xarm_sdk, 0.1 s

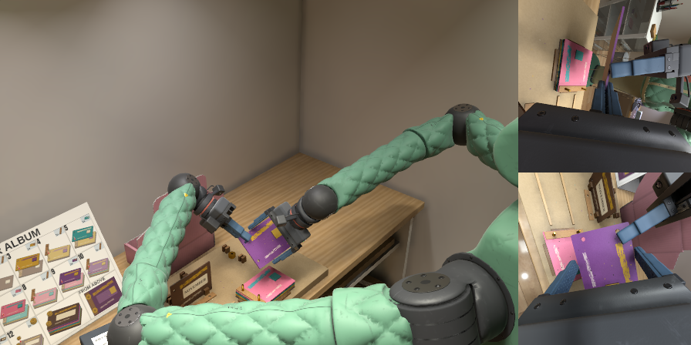R 696 205 1002, 48 50 -72, 73 24 64, 102. L 723 250 1020, -58 -54 -60, -61 -19 77, 3. Camera -368 818 1942, 75 -42 -51, -50 -87 -2
right.set_servo_cartesian([695.9, 204.7, 1002.3, 138.2, -14.5, 120.7])
right.set_gripper_position(790)
left.set_servo_cartesian([722.8, 250.3, 1020.2, 128.1, -12.9, -56.9])
left.set_gripper_position(20)

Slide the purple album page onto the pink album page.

right.set_servo_cartesian([696.0, 204.0, 1001.7, 137.8, -14.7, 120.8])
right.set_gripper_position(481)
left.set_servo_cartesian([723.0, 250.3, 1020.1, 128.1, -12.9, -56.9])
left.set_gripper_position(4)
